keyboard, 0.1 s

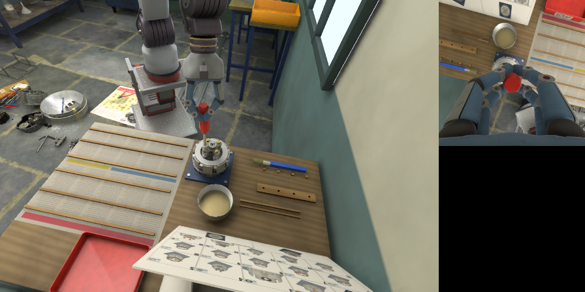R -20 369 413, 2 95 -30, -100 0 -8, 0, tips 21 -4 143, 18 6 145, -18 9 146, -18 -10 146. Camera 626, 4 77 64, 100 -5 0

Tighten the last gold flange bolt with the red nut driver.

> e9
